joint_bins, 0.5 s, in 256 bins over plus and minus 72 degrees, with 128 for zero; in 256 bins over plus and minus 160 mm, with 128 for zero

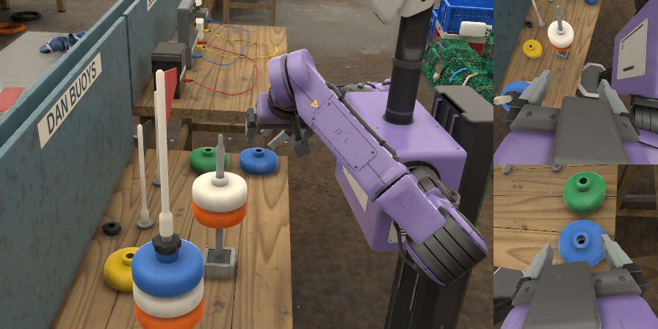R joints 98 141 64 93 -33 -56 -63, 221 -674 119, 73 8 -68, 11 -99 -1, 94. L joints 141 66 83 110 3 -106 0, 353 161 546, -2 -63 -78, -100 3 0, 94. Torso joints 667. Base. Camera 541 1134 1027, -12 -87 -48, -99 12 3

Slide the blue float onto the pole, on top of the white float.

129 128 127 126 129 127 127 255 128 128 128 128 128 128 128 255 128 128 128 128
